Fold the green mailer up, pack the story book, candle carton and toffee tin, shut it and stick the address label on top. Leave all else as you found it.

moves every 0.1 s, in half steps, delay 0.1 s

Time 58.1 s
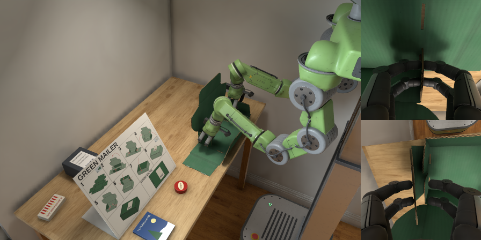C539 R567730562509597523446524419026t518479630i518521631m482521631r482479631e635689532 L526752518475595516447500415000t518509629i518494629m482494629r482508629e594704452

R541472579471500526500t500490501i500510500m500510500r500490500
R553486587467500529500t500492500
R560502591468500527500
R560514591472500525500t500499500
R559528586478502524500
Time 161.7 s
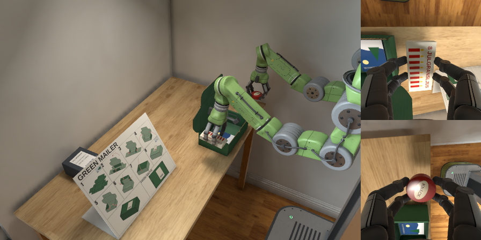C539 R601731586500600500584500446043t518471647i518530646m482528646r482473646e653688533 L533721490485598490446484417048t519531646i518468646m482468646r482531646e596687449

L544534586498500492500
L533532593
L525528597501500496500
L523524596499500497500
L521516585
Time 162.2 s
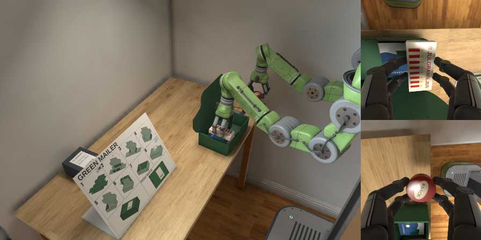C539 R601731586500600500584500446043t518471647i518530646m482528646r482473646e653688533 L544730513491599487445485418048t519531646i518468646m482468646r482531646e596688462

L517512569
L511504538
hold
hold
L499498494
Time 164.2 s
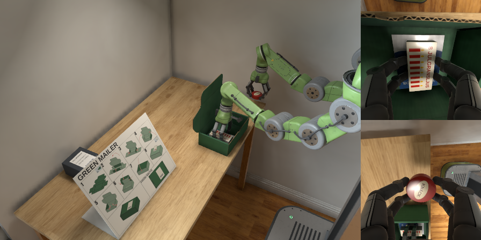C539 R601731586500600500584500446043t518471647i518530646m482528646r482473646e653688533 L547752528491599488445485418050t519533647i518467646m482467647r482533647e595691471

Lt500502500i500496500m500496500r500502500
Lt500504500i500493500m500494500r500504500
Lt500502500m500493500
Li500492501m500493500r500502500
Lm500494500
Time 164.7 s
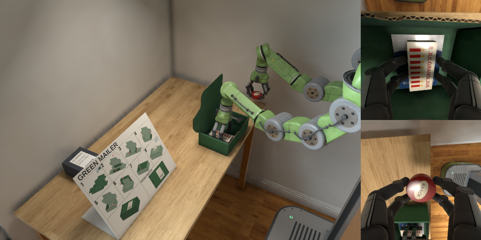C539 R601731586500600500584500446043t518471647i518530646m482528646r482473646e653688533 L547752528491599488445485418057t519537647i518465646m482464646r482537647e595691471

Li500493501m500495500
Lm500496500
R501498498 Li500493500
Li500493500m500498500
hold
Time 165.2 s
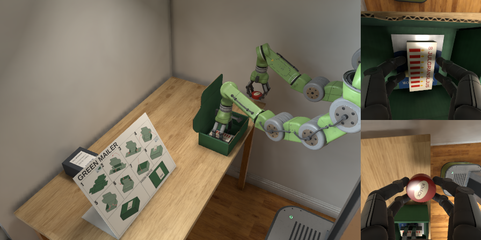C539 R601731586500600500584500446043t518471647i518530646m482528646r482473646e653688533 L547752528491599488445485418059t519537647i518462646m482460646r482538647e595691471

L505484496i500494501m500499501
L505450496
L503418488t500501500i500500501m500502501
L500404471i500504500m500503500
L494412446498502499500t500494500i500505500m500505500r500494500
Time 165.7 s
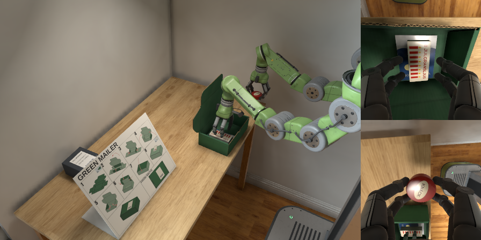C539 R601731586500600500584500446043t518471647i518530646m482528646r482473646e653688533 L547741527491599488445485418064t519537647i518457647m482460647r482538647e595690470

L484432423501504498500t500488500i500510500m500510500r500489500
R489496483 L474438419504512498500t500488500i500512500m500512500r500488500
R469496463 L467422438508526498500t500489500i500512500m500512500r500488500
R451496444 L460404462513538499500t500494500i500513500m500511500r500494500
R439496432500502500500 L460398477516544498500i500506500m500506500r500495500
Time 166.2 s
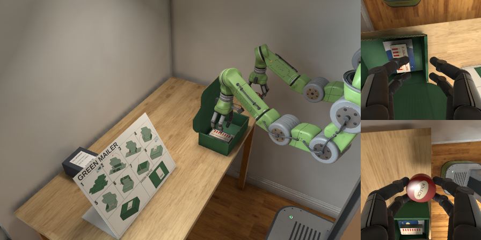C539 R597730581500600500584500446043t518471647i518530646m482528646r482473646e652688531 L541722511491599495435490425036t519523647i518471647m482473647r482524647e595686460

R434496426 L457400482518550498500i500506500m500504500
R434496426 L452404483520554499500
R434496426 L449416483521558497500
R434496426 L447432482523560498500
R431502426 L447454482523560498500
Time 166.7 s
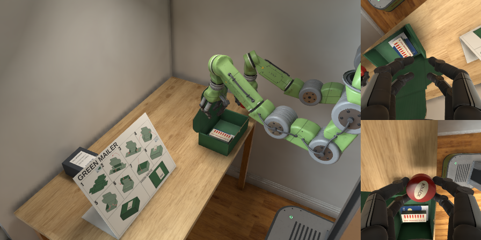C539 R580730563500600500583500445043t518471647i518530646m482528646r482473646e645689526 L529698508495599515407502462027t519521647i518479647m482478647r482521647e587673455

R430508431499502502500 L447474482524560499500
R434512440 L447494482524560499500
R443512451 L447514482524562499500
R461508465 L447534482524560499500
L449554483524560499500
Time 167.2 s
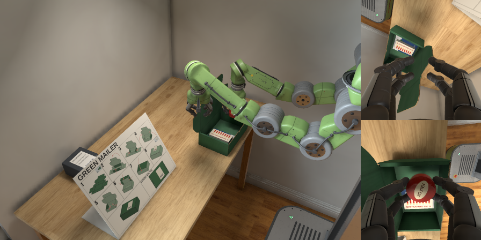C539 R563733548500600500583500444043t518471647i518530646m482528646r482473646e634688522 L515696504511593535402506517027t519521647i518479647m482479647r482521647e574666450

R499498497 L452566486522556500500
L457568489519550500500
Re498502503 L472552491514534500500e455472499
L489526495507516500500e477484502
Le493498503
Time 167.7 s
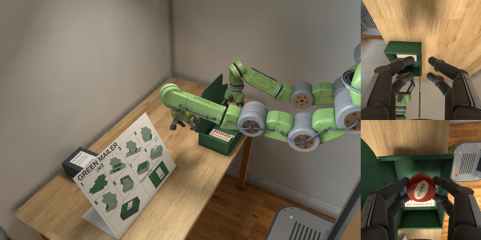C539 R562733547500600500583500444043t518471647i518530646m482528646r482473646e633689521 L505710501529586541417502555027t519521647i518479647m482479647r482521647e559662448

hold
hold
hold
hold
hold
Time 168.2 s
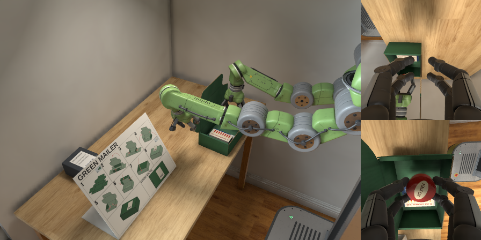C539 R562733547500600500583500444043t518471647i518530646m482528646r482473646e633689522 L505710501529586541417501556027t519521647i518479647m482479647r482521647e559662448

L504498501
R503498499 L504498501
hold
hold
R500524500
R499550502
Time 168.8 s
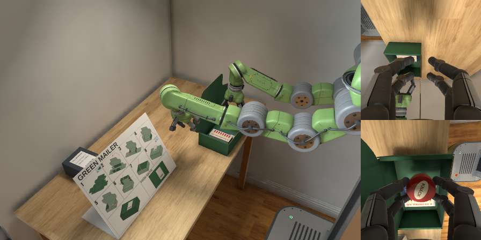C539 R562733547500600500583500444043t518471647i518530646m482528646r482473646e633689522 L505711501529586541417501556027t519521647i518479647m482479647r482521647e559662448

R499564502
R501560503
R502558501
R503556499
R503550499
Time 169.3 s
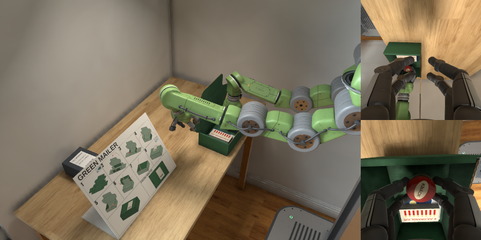C539 R561749547500600500583500444043t518471647i518530646m482528646r482473646e633695521 L505711501529587541417501556027t519521647i518479647m482479647r482521647e559662448

R503540499t500508498i500489498m500490498r500509498
R503522499t500503499i500496499m500497499r500503499
Rt500499500i500501500m500501500r500499500
Rt500499500i500501500m500501500r500499500
Rt500498500i500502500m500502500r500498500
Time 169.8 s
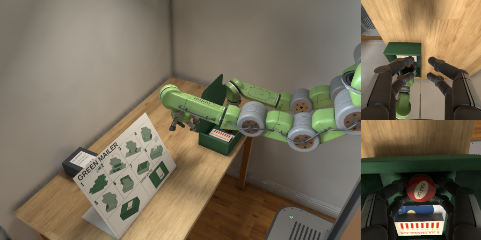C539 R561756547500600500583500444047t518469647i518532646m482530646r482472646e634697521 L505711501529586541417501556027t519521647i518479647m482479647r482521647e559662448

Rt500498500i500502500m500502500r500498500
Rt500494500i500506500m500506500r500493500
Ri500505500r500493500
Rt500497500i500502500
hold
hold
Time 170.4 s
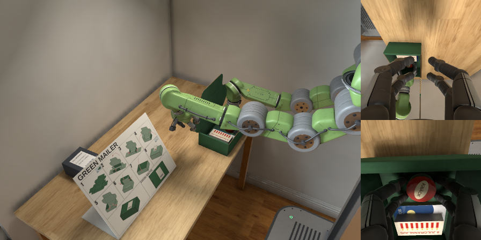C539 R561756547500600500583500444057t518464647i518537646m482536646r482464646e634698521 L505711501529586541417501556027t519521647i518479647m482479647r482521647e559662448

hold
R503464499
R503428499
R503400499
R506394499t500503500i500497500m500497500r500503500
R504388498t500509500i500492500m500492500r500508500
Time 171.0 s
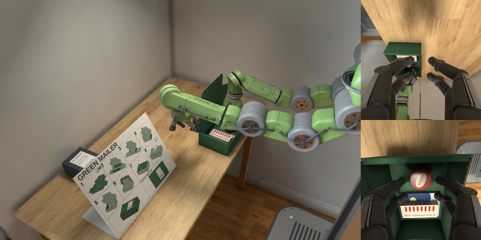C539 R561742547499600500583501444057t518464647i518537646m482536646r482464646e634694521 L505711501529586541417501556027t519521647i518479647m482479647r482521647e559662448

R501386498502500501500t500512500i500488500m500488500r500512500
R501386498t500512500i500488500m500488500r500512500
R501388498502500501500t500504499i500495499m500495499r500504499
R501388498502500501500t500512496i500484495m500484495r500516495
R501388498503500502500t500502500i500497500m500498500r500503500
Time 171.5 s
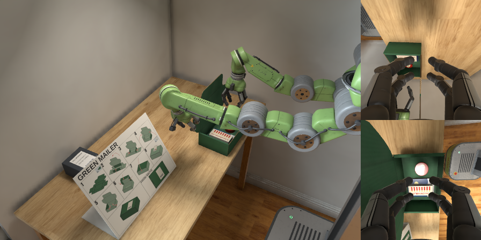C539 R561713546498600501583503444030t518477646i518524646m482523646r482476646e631680522 L505711501529586541417501556027t519521647i518479647m482479647r482521647e559662448

R498388499t500506498i500491498m500491498r500509498
R496390499501500503500t500496502i500504503m500505503r500496503
R486392507i500503502m500504502
R473398516
R452416526
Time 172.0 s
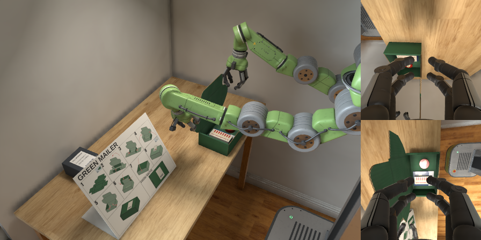C539 R558685547496600502583505444024t518480646i518520647m482520647r482480646e629657522 L505710501529586541417501556027t519521647i518479647m482479647r482521647e559662448

R437442535502500501500i500501500
R432472539
R440492537
R466502523
hold
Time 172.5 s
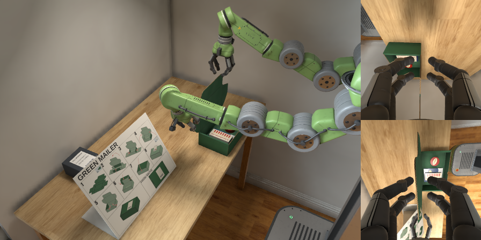C539 R542675556497600503583504444026t518479647i518521647m482521647r482479647e614642529 L504711502529587541417501556027t519521647i518479647m482479647r482521647e559662448

R504502501
Re502486501
hold
hold
R501522503e499504502 Le496500502
